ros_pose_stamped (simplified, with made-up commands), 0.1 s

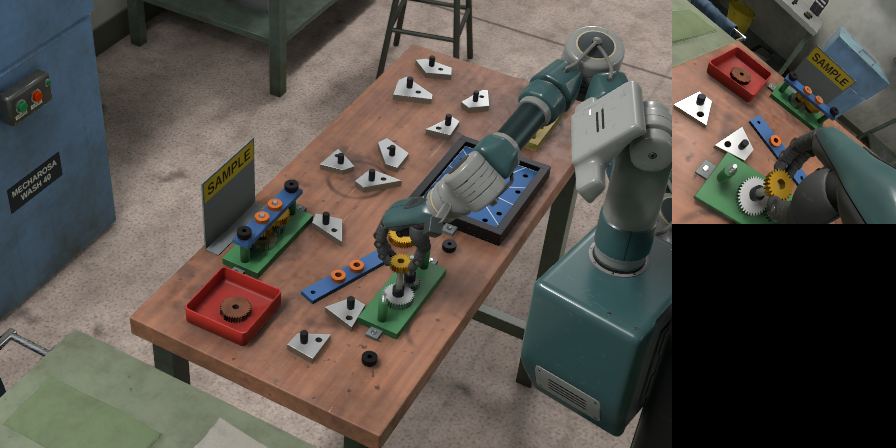R 417 -23 106, -2 0 -100, 98 19 -2, 26, tips 15 27 124, 24 68 125, 6 68 125, -10 43 56, -22 42 51. Base. Camera -361 1112 1347, 48 -59 -65, -76 -65 3
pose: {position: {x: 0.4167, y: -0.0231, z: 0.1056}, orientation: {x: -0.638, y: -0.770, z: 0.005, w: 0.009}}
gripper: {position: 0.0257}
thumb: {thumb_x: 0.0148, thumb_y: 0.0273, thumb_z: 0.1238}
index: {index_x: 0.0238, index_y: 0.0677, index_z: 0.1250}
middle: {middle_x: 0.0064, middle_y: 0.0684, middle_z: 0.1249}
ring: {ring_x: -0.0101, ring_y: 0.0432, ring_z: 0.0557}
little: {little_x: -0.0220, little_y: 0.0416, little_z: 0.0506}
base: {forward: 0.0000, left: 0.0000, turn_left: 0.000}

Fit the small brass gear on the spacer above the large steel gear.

pose: {position: {x: 0.4170, y: -0.0228, z: 0.1036}, orientation: {x: -0.637, y: -0.770, z: 0.006, w: 0.009}}
gripper: {position: 0.0111}
thumb: {thumb_x: 0.0169, thumb_y: 0.0427, thumb_z: 0.1193}
index: {index_x: 0.0227, index_y: 0.0603, index_z: 0.1233}
middle: {middle_x: 0.0061, middle_y: 0.0608, middle_z: 0.1226}
ring: {ring_x: -0.0102, ring_y: 0.0434, ring_z: 0.0556}
little: {little_x: -0.0216, little_y: 0.0416, little_z: 0.0505}
